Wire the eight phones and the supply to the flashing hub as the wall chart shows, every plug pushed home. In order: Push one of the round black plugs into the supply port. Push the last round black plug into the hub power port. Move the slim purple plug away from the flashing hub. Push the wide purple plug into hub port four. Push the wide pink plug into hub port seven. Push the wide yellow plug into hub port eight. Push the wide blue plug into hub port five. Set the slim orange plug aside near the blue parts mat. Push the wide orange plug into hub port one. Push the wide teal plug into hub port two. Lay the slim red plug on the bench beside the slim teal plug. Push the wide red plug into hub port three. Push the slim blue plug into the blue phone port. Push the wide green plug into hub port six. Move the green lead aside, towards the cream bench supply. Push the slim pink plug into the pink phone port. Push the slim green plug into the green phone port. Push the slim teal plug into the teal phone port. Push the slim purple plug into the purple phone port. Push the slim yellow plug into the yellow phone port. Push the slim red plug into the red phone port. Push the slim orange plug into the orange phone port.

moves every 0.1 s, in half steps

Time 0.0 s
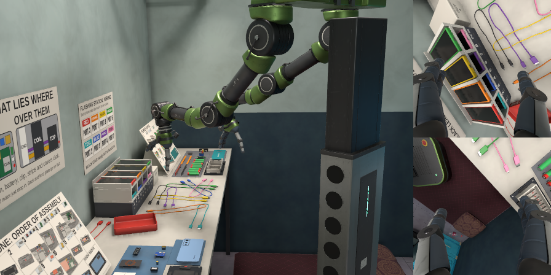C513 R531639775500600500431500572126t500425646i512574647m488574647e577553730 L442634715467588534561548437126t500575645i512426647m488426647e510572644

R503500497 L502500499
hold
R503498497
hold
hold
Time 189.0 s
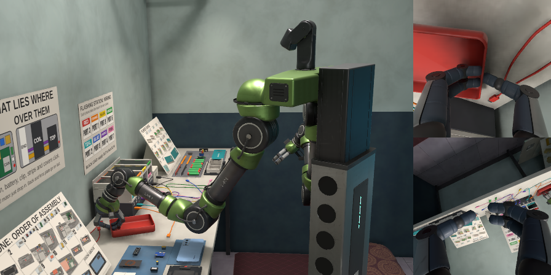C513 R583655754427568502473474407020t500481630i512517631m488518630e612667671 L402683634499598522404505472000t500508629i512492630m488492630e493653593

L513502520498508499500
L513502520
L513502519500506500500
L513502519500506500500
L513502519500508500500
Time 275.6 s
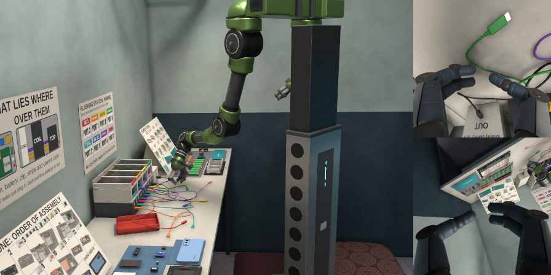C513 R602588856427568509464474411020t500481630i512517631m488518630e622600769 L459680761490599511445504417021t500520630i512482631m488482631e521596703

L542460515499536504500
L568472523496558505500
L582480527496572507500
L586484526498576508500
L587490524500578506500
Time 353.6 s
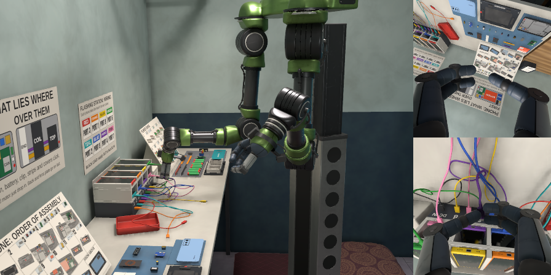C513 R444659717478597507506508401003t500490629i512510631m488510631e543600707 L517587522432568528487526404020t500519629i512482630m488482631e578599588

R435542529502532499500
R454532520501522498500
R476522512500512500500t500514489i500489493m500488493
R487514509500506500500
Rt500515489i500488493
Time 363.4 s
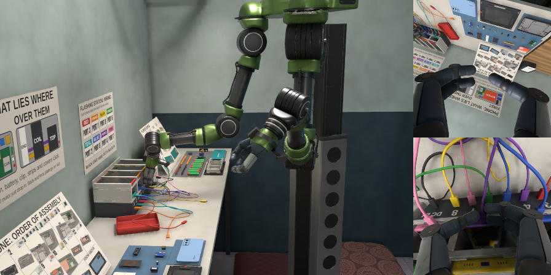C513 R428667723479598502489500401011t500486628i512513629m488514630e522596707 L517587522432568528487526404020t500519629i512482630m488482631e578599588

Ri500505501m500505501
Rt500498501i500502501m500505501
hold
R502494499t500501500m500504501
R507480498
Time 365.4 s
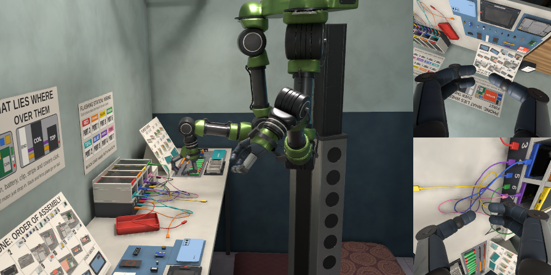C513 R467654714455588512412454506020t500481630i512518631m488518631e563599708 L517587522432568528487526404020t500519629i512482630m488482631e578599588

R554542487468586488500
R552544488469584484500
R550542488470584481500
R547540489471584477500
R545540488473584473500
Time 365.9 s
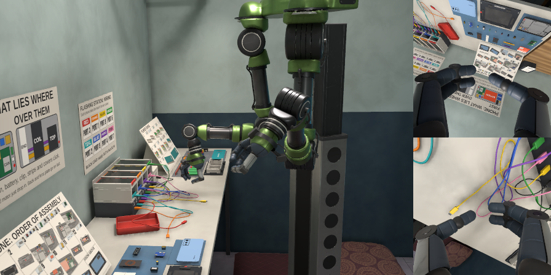C513 R479663711477596514433474569020t500481630i512518631m488518630e565599706 L517587522432568528487526404020t500519629i512482630m488482631e578599588

R543540490474584469500
R539538489474582467500
R539536489475580463500
R537536488476580462500
R532532491477570464500
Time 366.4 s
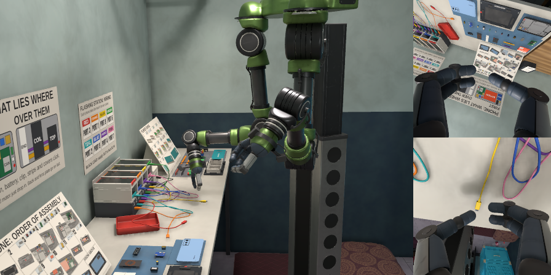C513 R488671708510600500486502599020t500481630i512518631m488518630e562599705 L517587522432568528487526404020t500519629i512482630m488482631e578599588

R525524493483554472500
R516514494489536482500
R511508497495522490500
R506506500497510495500
hold
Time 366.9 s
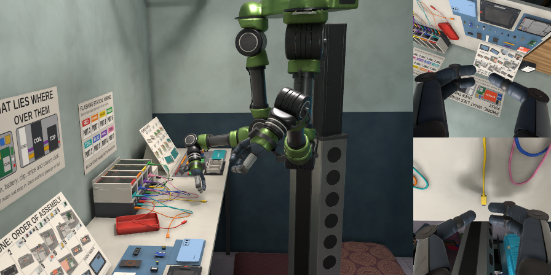C513 R491674707520597489510509599020t500481630i512518631m488518630e561600704 L517587522432568528487526404020t500519629i512482630m488482631e578599588

hold
hold
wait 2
R504518499500508500500
R507536498500512500500
R509548498
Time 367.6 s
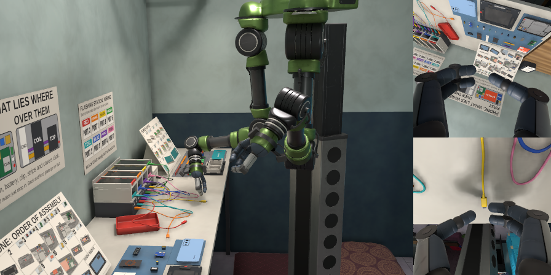C513 R492678706520597488514509599020t500481630i512518631m488518630e561600704 L517587522432568528487526404020t500519629i512482630m488482631e578599588

R506548500499506502500
R503540503499502502500
R501532502
R499522502
R500516500
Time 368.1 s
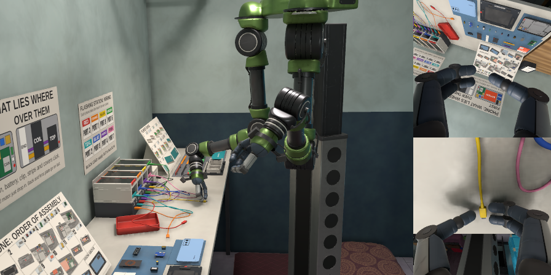C513 R492685706519597488515509598020t500481630i512518631m488518630e559600704 L517587522432568528487526404020t500519629i512482630m488482631e578599588

R502510501
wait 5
Ri500501501
hold
hold
hold
R502502501t500504500i500497501m500496500
Rt500505500i500496500m500495500
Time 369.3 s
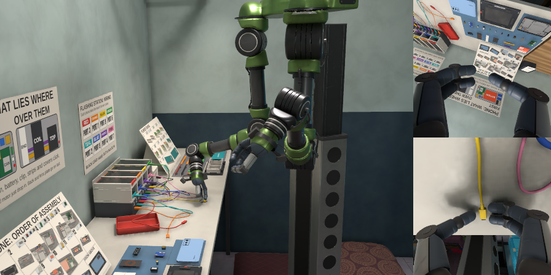C513 R492685706519597488515509598018t500482630i512517630m488517630e559600704 L517587522432568528487526404020t500519629i512482630m488482631e578599588

Rt500505500i500495500m500495500
Rt500505500i500495500m500495500
Rt500505500i500495500m500495500
Rt500505500i500495500m500495500
Rt500501500i500499500m500499500
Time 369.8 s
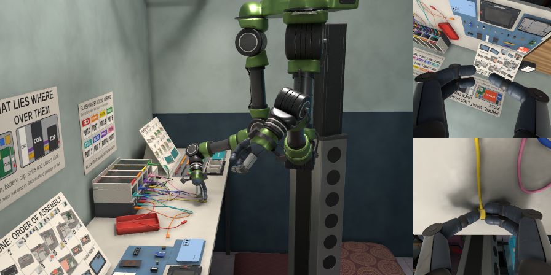C513 R492685706519597488515509598006t500489630i512511631m488511631e559600704 L517587522432568528487526404020t500519629i512482630m488482631e578599588

Rt500503497i500498498m500498498
hold
Rt500504498i500496498m500496498
Rt500504499
hold
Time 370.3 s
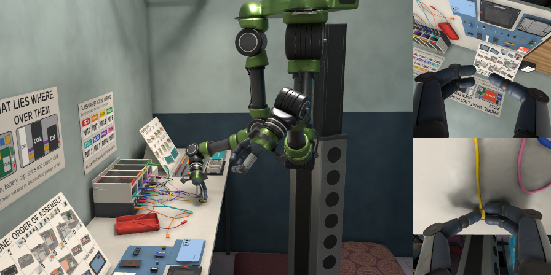C513 R492685706519597488515509598004t500490628i512511631m488511631e559600704 L517587522432568528487526404020t500519629i512482630m488482631e578599588

Rt500505498i500495498m500495498
R500498500
R499490502t500505497i500494497m500494497
R495478503t500506496
R492466506501496502500t500507496i500494497m500494497
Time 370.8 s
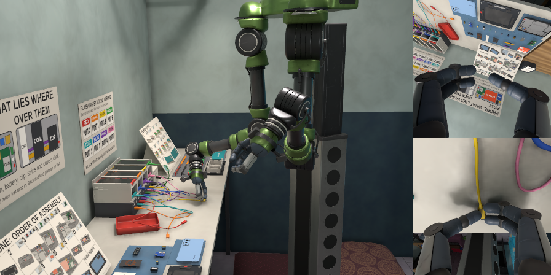C513 R492683706519597488515509598004t500490629i512511631m488511631e560600704 L517587522432568528487526404020t500519629i512482630m488482631e578599588

R488454507509476513500t500508495
R487448509516450524500m500493496
R484442510521430534500t500509494i500493496
R481438513525420537500
R477438514525416535500t500510494i500492496m500492496
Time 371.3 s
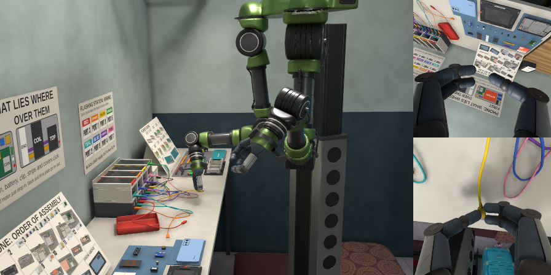C513 R488671709502600504477496597004t500490629i512511631m488511631e565599704 L517587522432568528487526404020t500519629i512482630m488482631e578599588

R473440515528416533500
R467444513528416531500t500511493i500491495m500491495
R464448514529416529500
R460452515530414526500t500512492m500490495
R458454515531414522500
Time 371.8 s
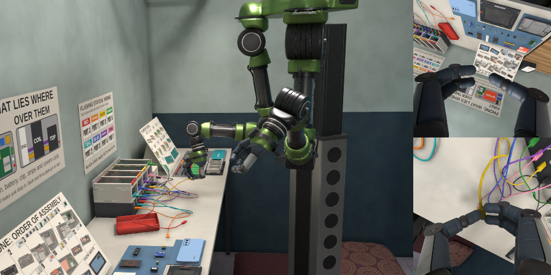C513 R479658712470594516427466559003t500490629i512511631m488511631e569598706 L517587522432568528487526404020t500519629i512482630m488482631e578599588

R454456513534414519500t500513491i500490494m500489494
R452458515535412515500
R449462516535412508500
R447462516536412505500t500514489i500489493m500488493
R443466514536414498500
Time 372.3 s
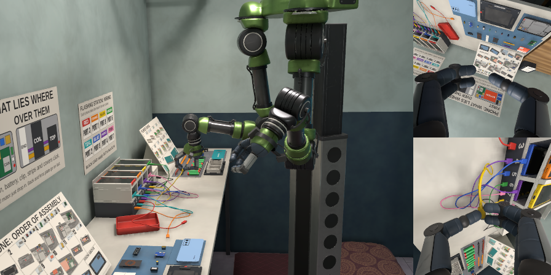C513 R468648715450586512413451490003t500490629i512511631m488511631e566599708 L517587522432568528487526404020t500519629i512482630m488482631e578599588

R439472515538414493500
R433478515540416485500t500515488i500487492m500487492
R428486516540416479500
R424498517539418474500
R418508515538418470500t500516488m500486492
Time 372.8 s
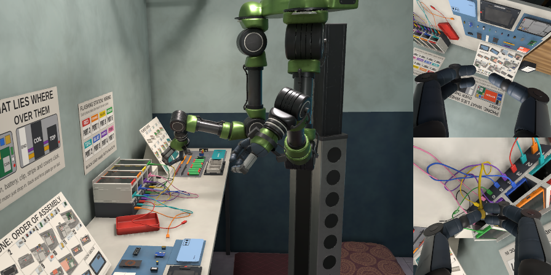C513 R452643719455589505438473426003t500490629i512511631m488511631e552600708 L517587522432568528487526404020t500519629i512482630m488482631e578599588

R416522515538420463500
R417530513537426461500
R434530512529440467500
R453524509520456475500
R474516505511474484500
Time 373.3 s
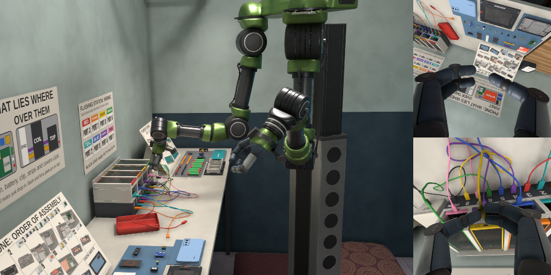C513 R436649721477597510482506402003t500491629i512511631m488511631e532599706 L517587522432568528487526404020t500519629i512482630m488482631e578599588

R487510502507486492500
R496504501503494497500
R499502502
hold
hold
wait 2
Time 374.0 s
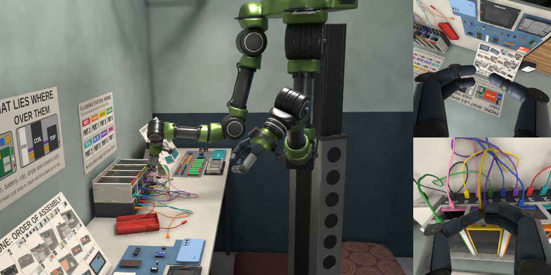C513 R434650722480597511489509401003t500491629i512511631m488511631e529598706 L517587522432568528487526404020t500519629i512482630m488482631e578599588

hold
R491502502
R480502502
R476502503
R480502504
R486502504
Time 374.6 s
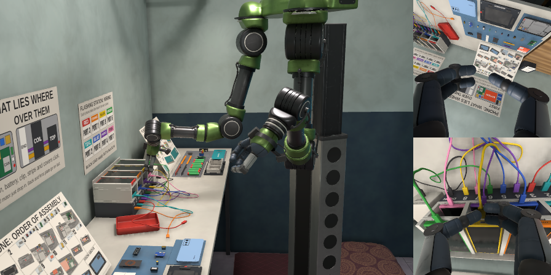C513 R430650722481597511489509401003t500491629i512511631m488511631e525597706 L517587522432568528487526404020t500519629i512482630m488482631e578599588

R491502503
R491500502
R491500502
R491500502
R491500502
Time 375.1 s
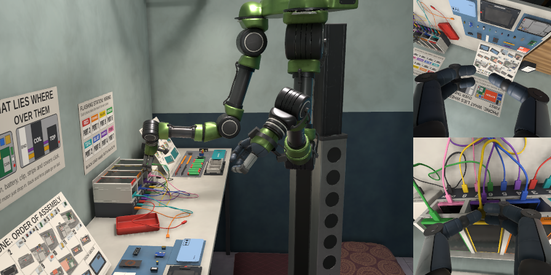C513 R428650722481597511489509401003t500491629i512511631m488511631e523596706 L517587522432568528487526404020t500519629i512482630m488482631e578599588

R491500502
hold
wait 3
R491500502
R487500502499498502500
hold
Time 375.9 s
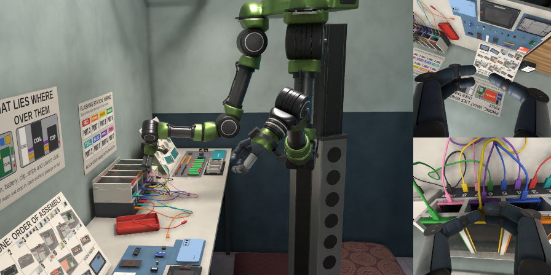C513 R428650722481598511489509401003t500491629i512511631m488511631e522596706 L517587522432568528487526404020t500519629i512482630m488482631e578599588

hold
R493500502
R500504500
hold
hold
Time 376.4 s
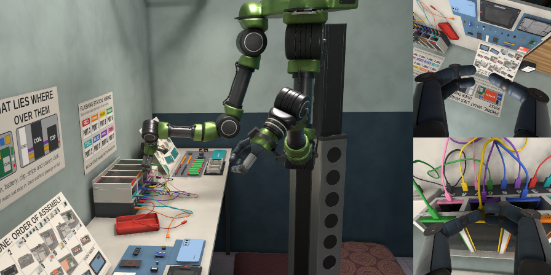C513 R427650722480597511489509401003t500490629i512511631m488511631e523596706 L517587522432568528487526404020t500519629i512482630m488482631e578599588

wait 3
Rt500509494i500493496m500493496
Rt500501500i500499500m500499500
Rt500498500i500502500m500502500
Rt500497500i500503500m500503500
Rt500495500i500505500m500505500
